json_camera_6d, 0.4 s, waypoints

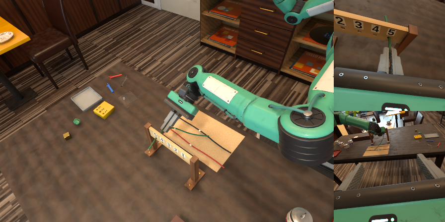R 327 -584 1005, -53 77 -34, -82 -37 44, 110. L -5 59 758, -57 81 13, -71 -56 43, 4. Camera 1511, -11 -65 -76
{"right": {"position": [0.327, -0.584, 1.005], "rotation": [-0.212, -0.512, -0.833, -0.818, -0.374, 0.437], "gripper": 0.110}, "left": {"position": [-0.005, 0.059, 0.758], "rotation": [-0.423, -0.153, -0.893, -0.707, -0.560, 0.431], "gripper": 0.004}}

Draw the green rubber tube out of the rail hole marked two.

{"right": {"position": [0.327, -0.584, 1.006], "rotation": [-0.211, -0.512, -0.833, -0.818, -0.374, 0.437], "gripper": 0.110}, "left": {"position": [-0.013, 0.069, 0.749], "rotation": [-0.424, -0.148, -0.894, -0.708, -0.561, 0.429], "gripper": 0.000}}
